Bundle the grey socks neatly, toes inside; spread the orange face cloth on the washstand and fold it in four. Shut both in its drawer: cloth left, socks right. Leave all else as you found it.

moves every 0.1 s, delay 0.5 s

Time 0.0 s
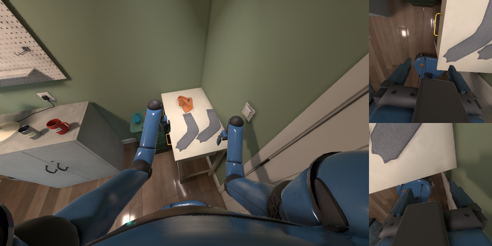C552 R570692355500600500599500514094e556650278 L460671364500600500599500514094e451637289 E493552

hold
B501503497
B502509488
L499500500 B504518477
B507528466
B510536455
B512543446
B513549438
B515554431
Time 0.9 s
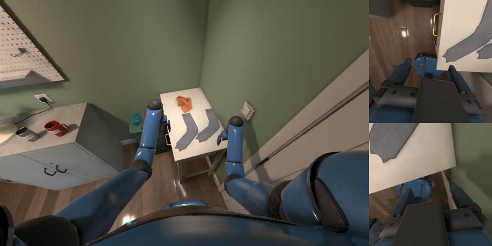C552 R569693355500600500599500514094e555650278 L460671364500600500599500514094e450637289 E493552

B517557427
B518560424
B518560423
B518560423
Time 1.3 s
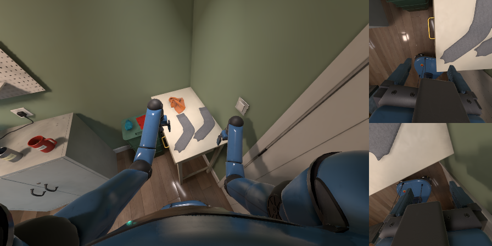C552 R570692355500600500599500514094e556650278 L460671364500600500599500514094e451637289 E493552

B517558426
B515554431
R501500500 B514549437
B512543445
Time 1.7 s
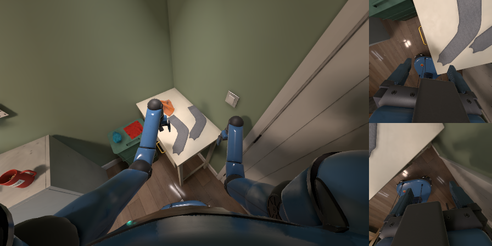C552 R570692355500600500599500514094e558650280 L461671364500600500599500514094e453637287 E493552

B510536454
B507528464
B505520475
B502510487
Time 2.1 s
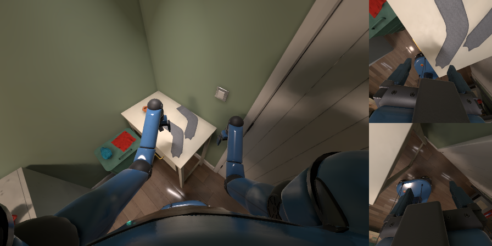C552 R570692355500600500599500514094e557650278 L461671364500600500599500514094e452637289 E493552

B501505493
B503509490
B506519481
B510529471
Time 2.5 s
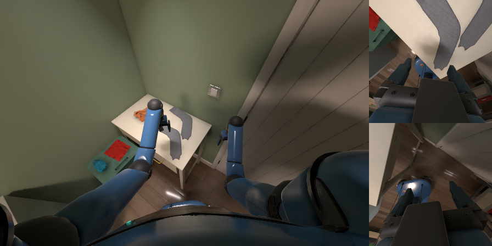C552 R570692355500600500599500514094e557650278 L461671364500600500599500514094e452637289 E493552

B513539462
B517547454
B519553447
B522557441
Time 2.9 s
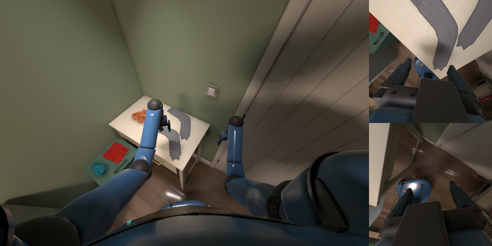C552 R568693355499600500599501514094e554650278 L459670364499600500599501514094e449637289 E493552

B523559437
B524561435
B523561436
B522560438
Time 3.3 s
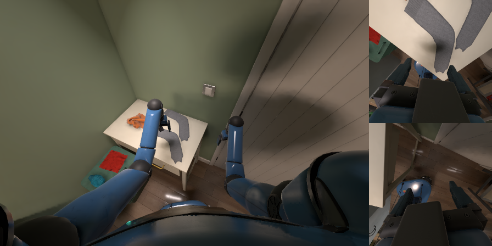C552 R570692355500600500599500514094e557650278 L461671364500600500599500514094e452637289 E493552

B521556442
B519551447
B516545453
B513538461
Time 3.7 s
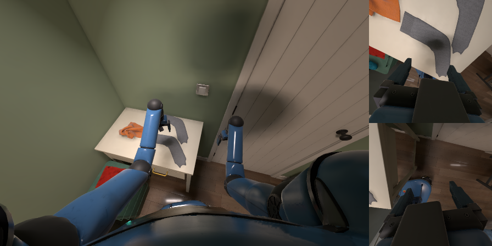C552 R570692355500600500599500514094e558650279 L460671364500600500599500514094e453637287 E493552

B510528471
B506518481
B503508491
hold
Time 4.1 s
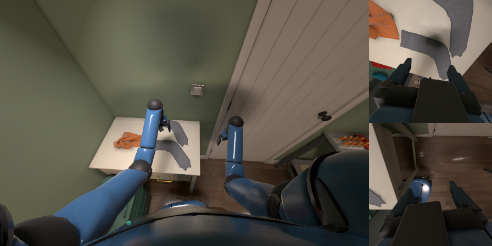C552 R570692355500600500599500514094e559650278 L461671364500600500599500514094e453637288 E493552

hold
hold
hold
hold
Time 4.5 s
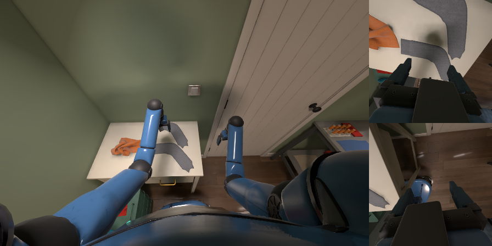C552 R570692355500600500599500514094e558650278 L461671364500600500599500514094e453637288 E493552

hold
E511507
E527518
E538526
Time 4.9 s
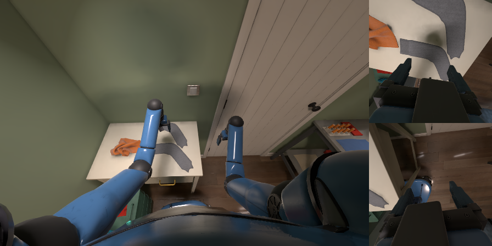C552 R569693355500600500599500514094e556650278 L460671364500600500599500514094e451637289 E493552

E532522
hold
hold
hold
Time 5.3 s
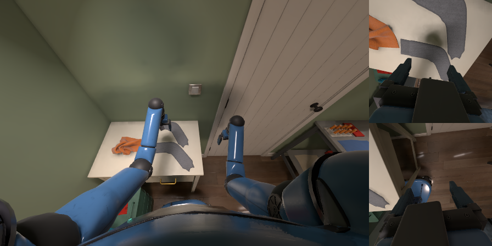C555 R577692351500600500600500508094e559649275 L469670367500600500600500508094e455636292 E496555

hold
hold
hold
hold
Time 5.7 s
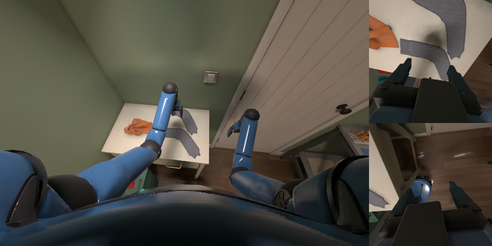C558 R587690345500600500600500499094e563648270 L481669370500600500600500499094e461635297 E501558

R500503500e500504500 L500503500e500504500
R500511500e500511500 L500511500e500511500
R500519500e500518500 L500519500e500518500
R500524500e500521499 L500524500e500522499
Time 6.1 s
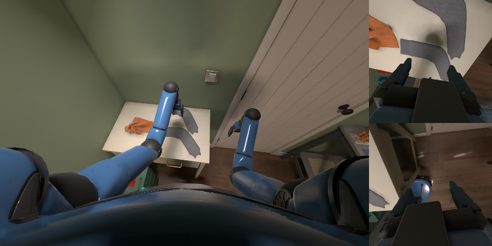C558 R587690345500600500600500499094e563648270 L481669370500600500600500499094e461635297 E501558

R500526500e500522499 L500526500e500522499
R500523500e500521499 L500523500e500521499
R500518500e500520500 L500518499e500520500
R500511499e500519501 L500511499e500518502
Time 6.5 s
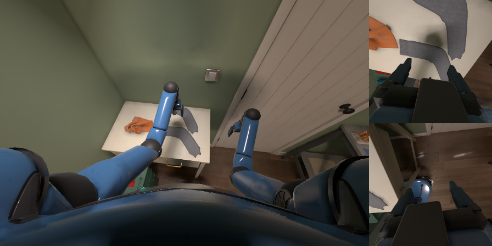C558 R588691345500600500600500499094e563647270 L481669370500600500600500499094e461634297 E501558

hold
hold
hold
hold
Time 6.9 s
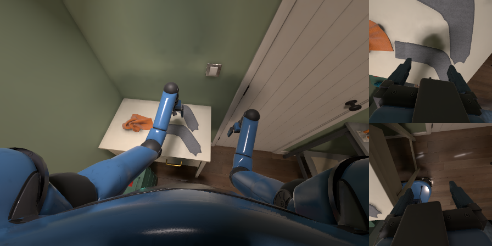C558 R588692345500600500600500499094e563648270 L481670370500600500600500499094e460635296 E501558

hold
R485496503502507499460 L479502509505501500460
R470491505504514499460 L459503518509502499460
R464489505504516499460 L451503520511503499460
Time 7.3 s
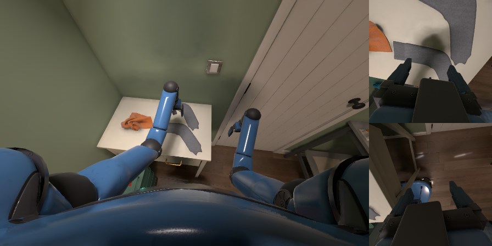C558 R588690344500600500600500499094e563648270 L481669370500600500600500499094e461635297 E501558

R464489505504516498500 L451504520511503499500
R465490506504516498460 L452504520511502499460
R466490506505517499464 L454503520511502500460
R467490505505517499500 L454502520512503500470
R467490505504516499500 L453502520512503500500
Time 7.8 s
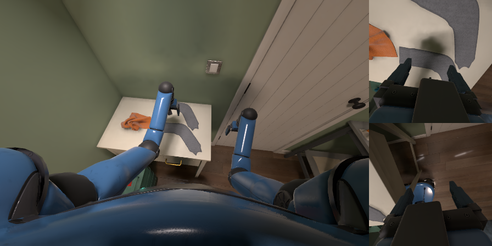C558 R579688346501600504599499485091e559649268 L470670375501600509600499497094e454637295 E501558

R466490505504516499500 L453503520511502499500
R468490505504515499500 L456503518510502499500
R480494503503509500500 L472501511507502500500
L491500504
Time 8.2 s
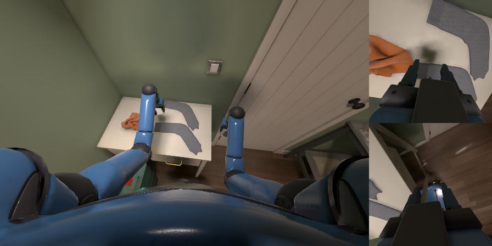C558 R562683348507599510591498458034e555650266 L446671385503596527600499492035e445639293 E501558

hold
hold
R500500500
hold
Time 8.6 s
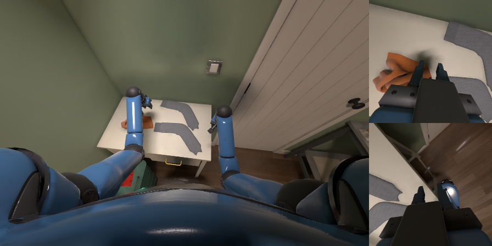C558 R550679350511598514581499441034e552650268 L430672391505592539599500489034e439639292 E501558

R487503505499505501500 L508505510502501499500
R468508514498515505500 L523514527505504497500
R455512521498521507500 L534520540508505495500
R451514523498523508500 L538522545509506495500
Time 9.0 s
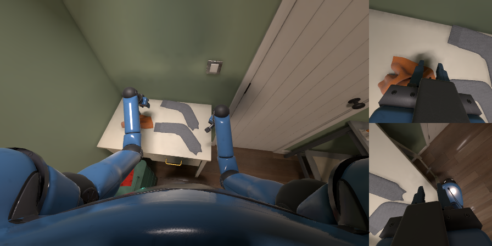C558 R550679350510598514580500440034e551650268 L429672392505591540599500488034e438639292 E501558

R451514522498523508500 L537521544508506495500
R453512521498522508500 L535519540508506495500
R461509517499518507500 L529515532507505496500
R479505508500510504500 L515507516
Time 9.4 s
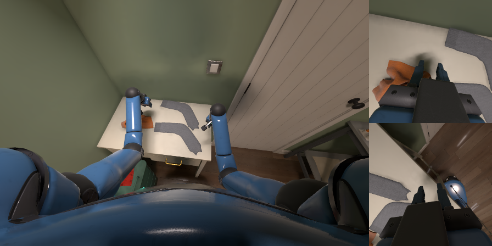C558 R538682356507599510568503426034e548647275 L437678403510588546599497484034e440637297 E501558

L504500504502501499500
R500499499
hold
hold
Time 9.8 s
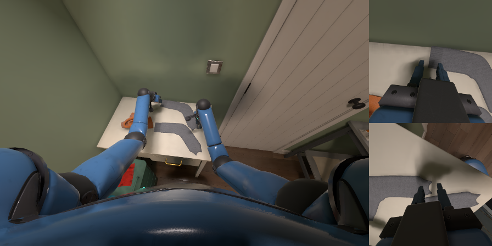C558 R518688364499600506541506409034e542642284 L452687419520582554596493475034e444627309 E501558

hold
R501500501 L501500501
L501500501
hold
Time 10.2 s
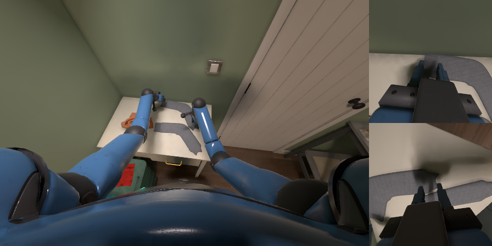C558 R517688364498600506538507408034e541642285 L453687421521581555596493474034e443626310 E501558

hold
R499511500 L499512499503500500500
R498522501 L498522500505500499500
R498517500 L498517499504500499500
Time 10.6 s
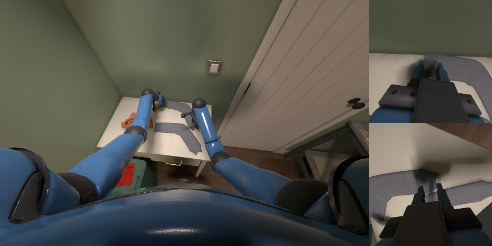C558 R517688364498600506538507408034e542642285 L453687421521581555596493474034e444626310 E501558

R499505500 L499504500
hold
hold
hold
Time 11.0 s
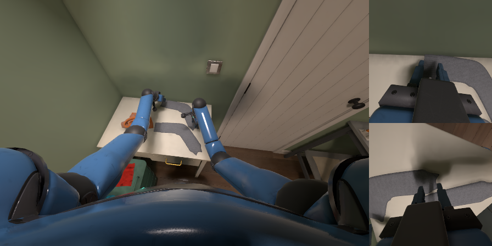C558 R517693365498600506538507408034e541642285 L453692421522579558596493473034e443626310 E501558

L500500500
hold
hold
R500499499
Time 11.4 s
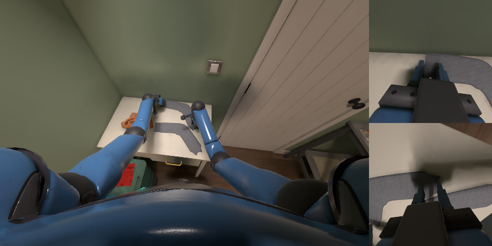C558 R516695365498600506538507408034e541642285 L452693421522577559596493473034e443627309 E501558

hold
hold
hold
R500501500 L500501500
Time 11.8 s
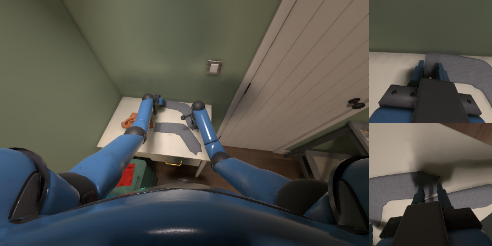C558 R516695365498600506538507408034e541642285 L452693421522577559596493473034e443626309 E501558

R500503500 L500503500
R500505500500499501500 L500504500
R500505500 L500504500
R500504500500500500500 L500504500
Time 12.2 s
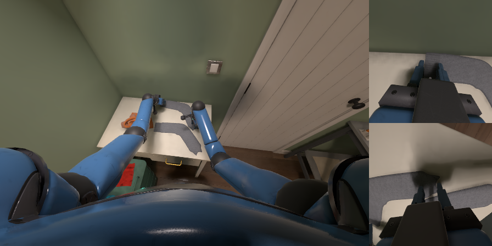C558 R516695365498600506538507408034e541642285 L452693421522577559596493473034e443626309 E501558

R500504500 L500505500
R500505500 L500505499
R500505500 L500504500
R500504500 L500505500
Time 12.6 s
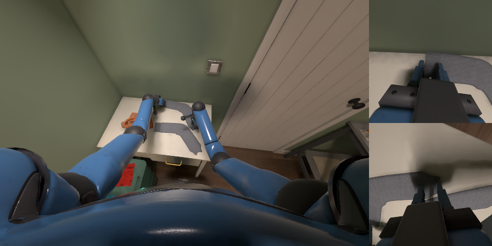C558 R516697365497600506539507408034e542642284 L452695421522577559596493473034e443626310 E501558

R500504500 L500506500
R500506501 L500508500
R500501502 L500502501
R501501501
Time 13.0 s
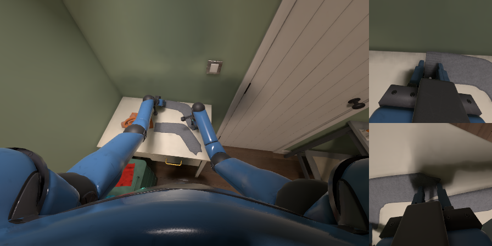C558 R516699365497600506539507408034e541642285 L452697421522577559596493473034e443624311 E501558

L501502501
hold
R500501500
hold
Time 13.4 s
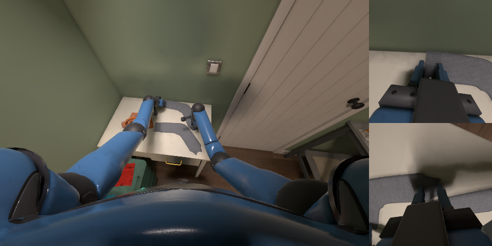C558 R516699365497600506539507408034e541642285 L452697422522577560596494473034e443624312 E501558

L501502500
R500502501 L502504500499500499500
R500503501 L502505500
hold
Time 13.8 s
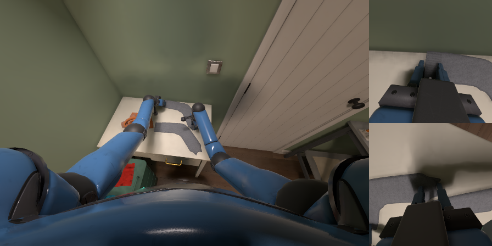C558 R517699365497600506539507408034e542642285 L452697422522577559596494473034e443624312 E501558

hold
R499504504500500500490 L505506499499500499466
R498504507500500500490 L508506498
R497504509500500500490 L511506497
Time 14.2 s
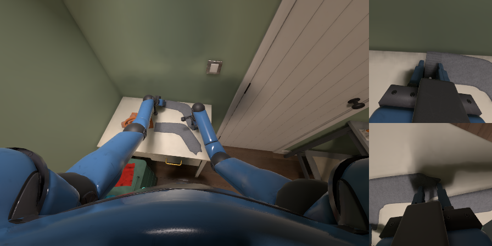C558 R517699366497600507539507408034e542642286 L452697422522578559596493474034e443623313 E501558

R497504509500500500490 L512506497
R499503506500500500490 L508506499
R500503503500500501490
R500503501500500501490
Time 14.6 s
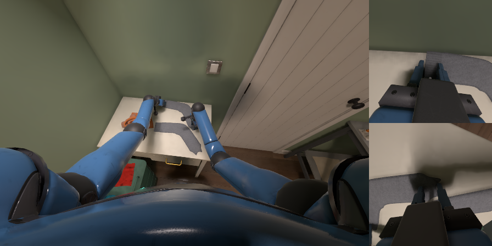C558 R516699367498600506539507408033e541641287 L453697422521577560596493474028e444624313 E501558

R500503501500500500493
R500503501500500500493
hold
R500503500500500500495
